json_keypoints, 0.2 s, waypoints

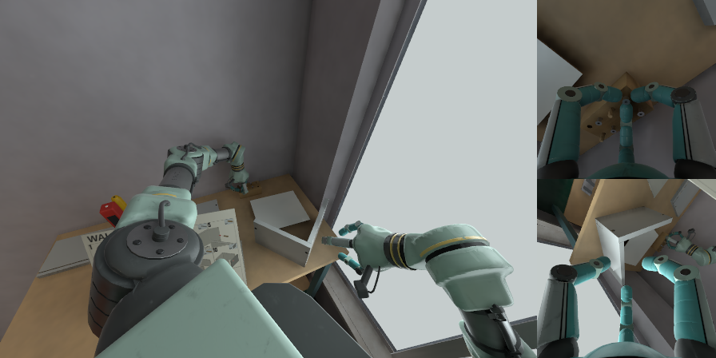R 379 109 1074, 11 62 -78, 27 74 62, 50, tips 0 -33 147, 28 17 146, -28 17 146. L 440 635 845, 1 0 -100, -77 63 0, 14, tips 0 15 133, 14 -8 133, -12 -7 132. Base. Head 46 41. Camera 84 63 1506, 52 54 -66, 72 -70 0
{"right": {"points": [366.3, 35.5, 1167.5, 369.9, 83.5, 1052.1, 388.5, 135.1, 1095.3], "thumb": [0.0, -33.1, 146.5], "index": [28.3, 16.8, 146.3], "middle": [-28.2, 16.6, 146.2]}, "left": {"points": [439.8, 635.3, 965.5, 427.3, 646.1, 845.4, 453.6, 624.6, 845.5], "thumb": [0.0, 15.4, 132.6], "index": [13.5, -7.6, 132.6], "middle": [-12.0, -7.1, 131.8]}, "base": [0.0, 0.0, 0.000], "head": [0.800, 0.717]}

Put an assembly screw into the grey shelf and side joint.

{"right": {"points": [366.1, 35.3, 1167.5, 369.7, 83.4, 1052.2, 388.3, 135.0, 1095.4], "index": [28.2, 16.7, 146.3], "middle": [-28.3, 16.5, 146.1]}, "left": {"points": [440.6, 635.3, 964.8, 427.1, 646.3, 844.8, 454.4, 624.0, 844.9], "thumb": [0.0, 15.3, 132.7], "index": [13.6, -7.7, 132.7], "middle": [-14.5, -8.6, 133.0]}, "base": [0.0, 0.1, 0.000]}
